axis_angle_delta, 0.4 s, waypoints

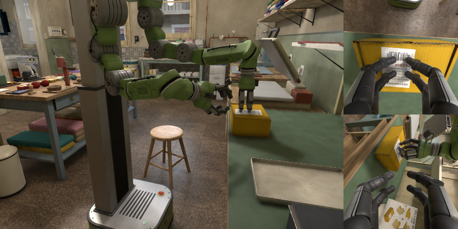R 530 -183 1001, 57 74 -35, 14 33 93, 27, tips 18 -22 146, 18 22 146, -18 21 147, -18 -21 147. L 608 39 917, 3 -1 -100, -11 99 -2, 18, tips 18 17 146, 18 -17 146, -18 -17 147, -18 17 146. Base. Camera 595 -974 1218, -30 89 -33, 95 32 0

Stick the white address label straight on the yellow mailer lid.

right position: 0.1 -0.3 -0.5; rotation: 0.99 0.03 0.11 8.6; gripper: 2.8; index: 0.0 0.0 0.0; middle: 0.0 0.0 0.0; ring: 0.0 0.0 0.0
left position: -0.1 0.0 1.0; gripper: 1.9; thumb: 0.0 0.0 0.0; index: 0.0 -0.1 0.0; middle: 0.0 0.0 0.0; ring: 0.0 0.0 0.0
base: 0.0 0.0 0.0
